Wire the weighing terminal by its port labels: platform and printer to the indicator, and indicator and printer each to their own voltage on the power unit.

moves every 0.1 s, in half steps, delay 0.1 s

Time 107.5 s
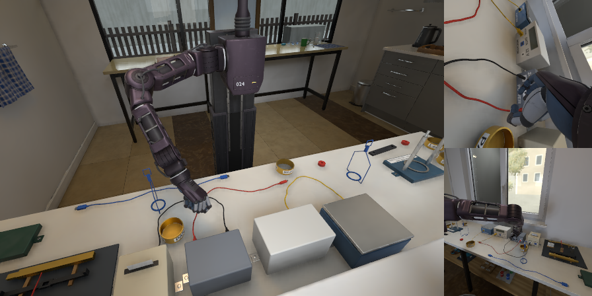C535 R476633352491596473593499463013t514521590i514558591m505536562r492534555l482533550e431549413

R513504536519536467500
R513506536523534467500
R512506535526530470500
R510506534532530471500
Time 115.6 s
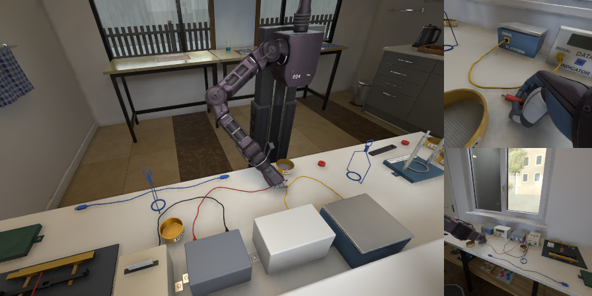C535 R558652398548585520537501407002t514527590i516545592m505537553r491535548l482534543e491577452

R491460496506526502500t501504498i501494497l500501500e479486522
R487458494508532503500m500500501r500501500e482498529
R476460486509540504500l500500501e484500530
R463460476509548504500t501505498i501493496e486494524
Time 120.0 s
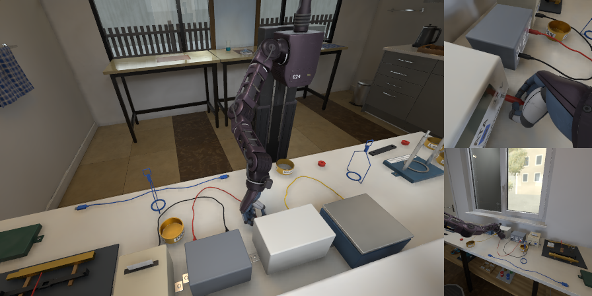C535 R525644347545579458411541480003t514526591i516545593m505537555r492535549l482534544e516588437

R503498495t501506497i501494496
Rt502507497i502493496m500500499r500501499l500501499
Rt502508497i502492495
Rt502508497i502491495m500501498r500501499
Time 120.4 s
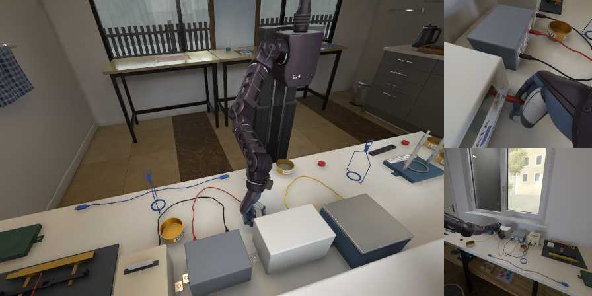C535 R525644346545579458411541480002t513526590i516545593m505537555r492536549l482534544e517588436

Rt502509496i500490494
Rt502510496r500500499
Ri500489493
Rt504518490i503483487m500499501r500499500
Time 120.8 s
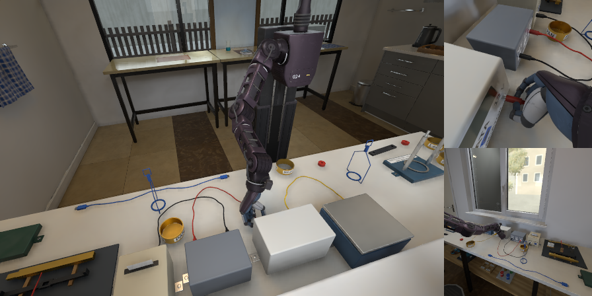C535 R525644346545579458411541480002t513526590i517545592m505538553r492536548l482535543e517588436

R506496499t505526483i505477479
Rt505526482i506476478
R507496497m500501500r499501500
Rm500501499
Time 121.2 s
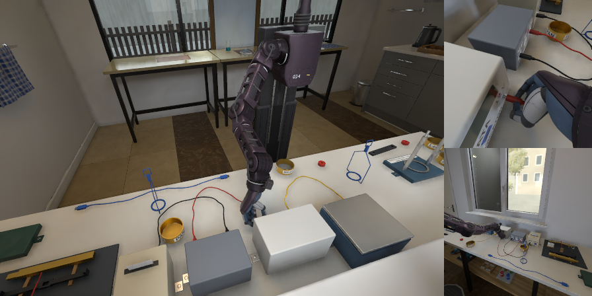C535 R526644346545579458411541480001t513527590i516545592m505537553r492535548l482535543e517588436

R507496497i507475477r500501499
R508496496
R510496492
R511496488
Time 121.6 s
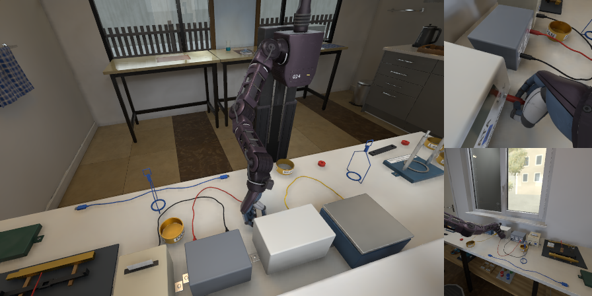C535 R526644346545579458411541480001t513528590i515546593m505538553r492536547l482535543e518588436

R513494485
R513494485
R514494483
R517494480
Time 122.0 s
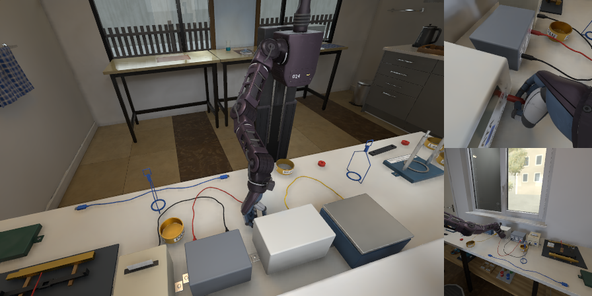C535 R526644345545579459411541481001t511529590i515546593m505538553r492536547l482535543e519587434

R518494478t508523484i507474475
R517496480t508525483
hold
hold
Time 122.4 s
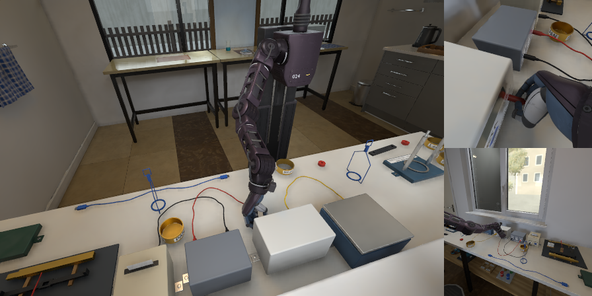C535 R527644344545579459411541481000t511529589i515547593m505538553r492536547l482535543e521587433

hold
R506496495498500499500t505517490i504479486
R502498501t501504499i501494498
R502498504500500500500t500498500i500501500
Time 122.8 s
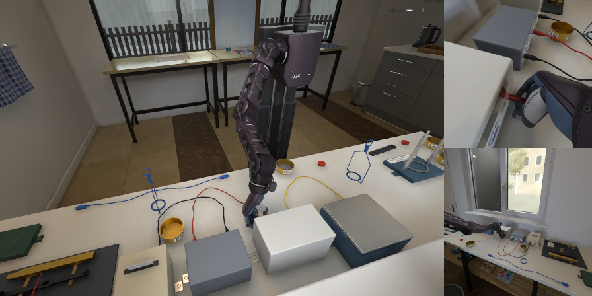C535 R527644344545579458411541481000t510530589i515548593m505538553r492536547l482535543e521587433

R504494505t500499500i500501500
R501478508t500498499i500502499
R496456519499496502500t500496499i500503499
R490446539498478506500t501490501i499511498m500499504r500498502l500500501e430488536
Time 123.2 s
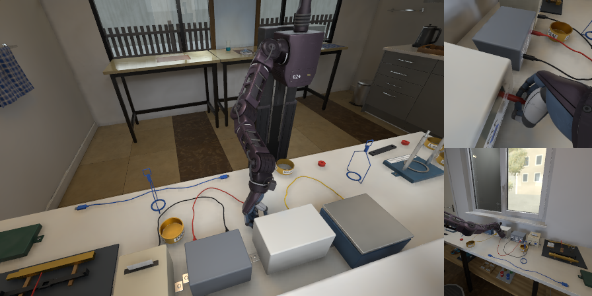C535 R527642345545579458411541481004t510528590i515551594m505538553r492536547l482535543e519587434

R482448553495462511500t502491502i498510499m500498506r500499502l500498504e411480550
R475464560486462520500t503495501i499506499m500499507r500498506l500499503
R471480562478470524500m500500505r500499503
R469492564474470526500m500500504l501499503
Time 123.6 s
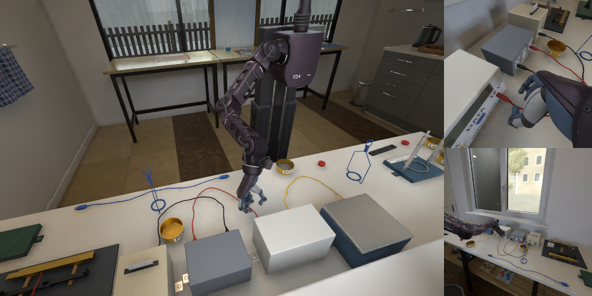C535 R523632354546581463413531461017t512519591i514560592m505536558r492535550l482533546e502584445

R468500563475466529500r500499503
R462504564478464528500
R457508568482462529500r500500502l500500502
R456508569489458526500r500500501
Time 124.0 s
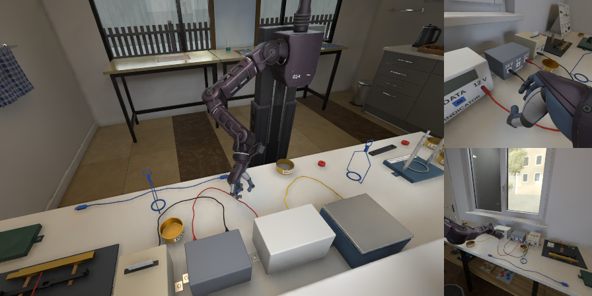C535 R515632368538582458422505438016t513519590i514560591m505536562r492533554l482532549e487578460

R454508568495456524500r500500501
R454508565500454517500r500500501
R459508559503452510500
R465508553507452505500
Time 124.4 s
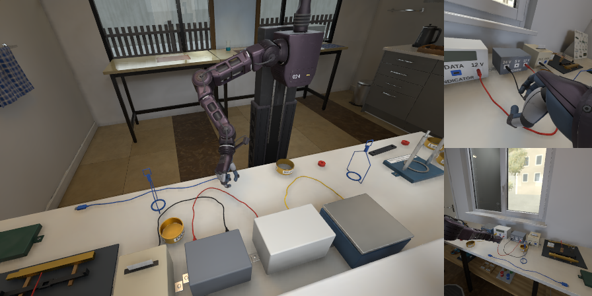C535 R505634382536586465447489416016t513519590i514560591m505536562r492533555l482533550e477563469

R470510550509454501500
R468510549513454499500
R463510550515452496500e496514529
R464508548512452494500e500530527
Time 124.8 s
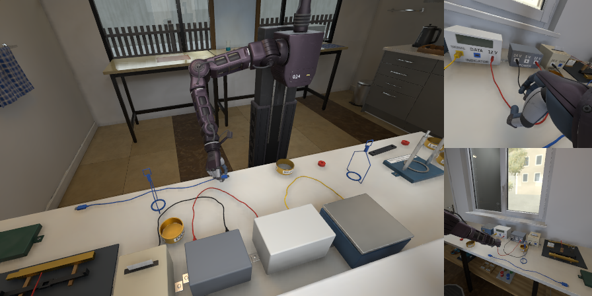C535 R498636393544589485479494402016t513519590i514560591m505536562r492533555l482533550e474555472

R465508549510452492500
R473504545506458495500
R481504538500468497500
R489502526498480499500
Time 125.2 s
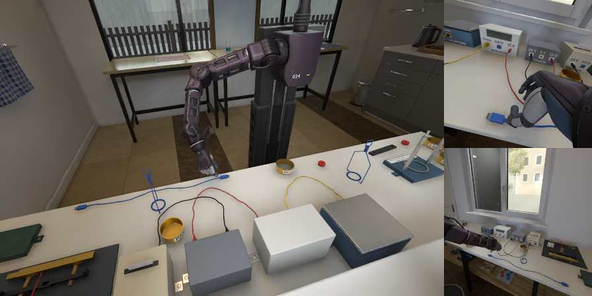C535 R489637405549587508515501401016t513519590i514560591m505536562r492533555l482533550e475562477

R496500512
hold
hold
hold
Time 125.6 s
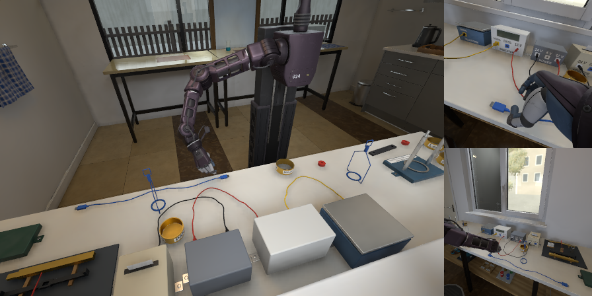C535 R488638407549587510521500402016t513519590i514560591m505536562r492533555l482533550e475562477

hold
R503498500
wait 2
R513518502499498502500
R528536505499496502500
R535544505500494500500
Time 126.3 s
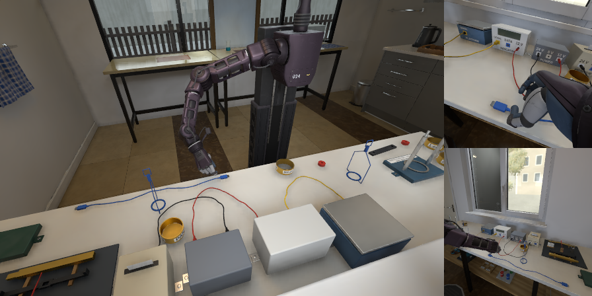C535 R490640407548587510522500402016t513519590i514560591m505536562r492533555l482533550e475564477

R534546504500494500500
R525538503500496500500
R513528502
R506524502
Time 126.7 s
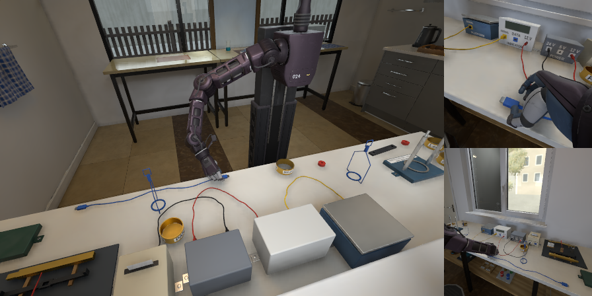C535 R495649408548587512526500403016t513519590i514560591m505536562r492533555l482533550e478571476

R503522502
hold
R502504501
hold
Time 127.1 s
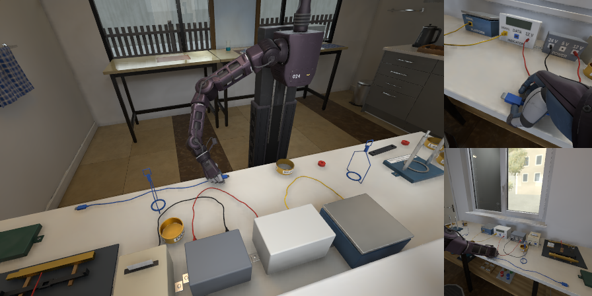C535 R496653408548587512526500403016t514519590i514560591m505536562r492533555l482533550e480575475

hold
Rt500504501i500496501
hold
Ri500496501
Rt500503500i501495500
